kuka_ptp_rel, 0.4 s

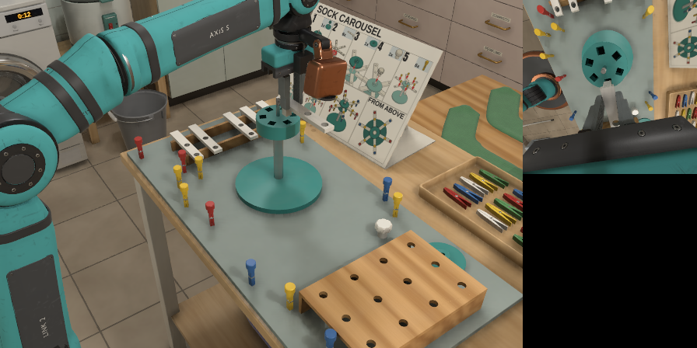R joints -28 2 85 0 93 98, 601 282 260, 0 0 -100, 94 33 0, 22. Camera 297 -625 807, 20 77 -61, 96 -27 -3

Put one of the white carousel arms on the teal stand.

PTP_REL {A1 0.20, A2 -0.03, A3 0.26, A4 0.35, A5 -0.31, A6 -0.26}
GRIP(0.0)
